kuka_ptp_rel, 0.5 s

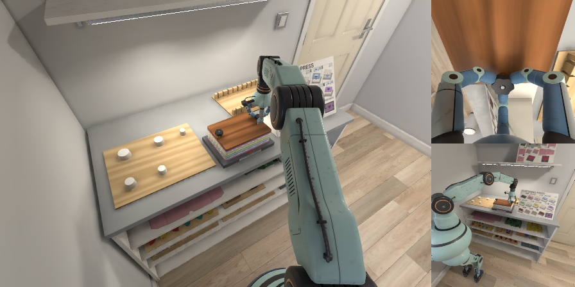R joints 29 60 41 3 74 0, 601 -330 968, 0 0 -100, 87 -49 0, 26, tips 0 -21 131, 17 10 131, -19 11 132. Torso joints 308. Base. Head -27 46. Camera 42 173 1561, 62 -31 -72, -45 -89 0

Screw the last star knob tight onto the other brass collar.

PTP_REL {A1 -0.02, A2 0.20, A3 -0.39, A4 -0.06, A5 0.29, A6 8.65}
GRIP(10.1)
SET_thumb({thumb_x 0.0, thumb_y 2.8, thumb_z -1.9})
SET_index({index_x -2.4, index_y -1.3, index_z -2.1})
SET_middle({middle_x 2.3, middle_y -1.3, middle_z -2.5})
